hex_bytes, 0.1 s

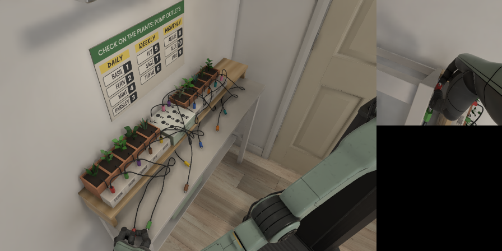R -191 873 333, -8 36 93, -100 -1 -8, 1, tips 24 40 129, 25 68 130, 8 54 76, -14 52 67. Base. Camera 884, 0 72 70, 100 0 0

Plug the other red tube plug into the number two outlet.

8257DB7B67D28257F0FFF80081B7F27FF7E67E7800800800800800800800800800
